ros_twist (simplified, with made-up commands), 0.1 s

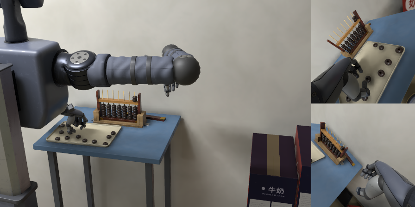R 497 -380 1077, 0 0 -100, 95 30 0, 33, tips 15 23 125, 21 71 125, 4 71 126, -12 72 122, -28 73 109. L 383 9 884, 0 -1 -100, -93 37 0, 14, tips 18 -26 106, 18 -68 108, 7 -43 74, -10 -41 66, -21 -39 60. Camera -1049 -842 1707, 87 29 -39, 31 -95 -2

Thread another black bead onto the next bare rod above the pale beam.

right_twist: {linear: {x: 0.000, y: 0.000, z: 0.000}, angular: {x: 0.00, y: 0.00, z: 0.00}}
right_gripper: {position: 0.033}
right_thumb: {thumb_x: 0.000, thumb_y: 0.000, thumb_z: 0.000}
right_index: {index_x: 0.000, index_y: 0.000, index_z: 0.000}
right_middle: {middle_x: 0.000, middle_y: 0.000, middle_z: 0.000}
right_ring: {ring_x: 0.000, ring_y: 0.000, ring_z: 0.000}
right_little: {little_x: 0.000, little_y: 0.000, little_z: 0.000}
left_twist: {linear: {x: 0.005, y: -0.002, z: -0.067}, angular: {x: 0.00, y: 0.00, z: 0.00}}
left_gripper: {position: 0.014}
left_thumb: {thumb_x: 0.000, thumb_y: 0.000, thumb_z: 0.000}
left_index: {index_x: 0.000, index_y: 0.000, index_z: 0.000}
left_middle: {middle_x: 0.000, middle_y: 0.000, middle_z: 0.000}
left_ring: {ring_x: 0.000, ring_y: 0.000, ring_z: 0.000}
left_little: {little_x: 0.000, little_y: 0.000, little_z: 0.000}
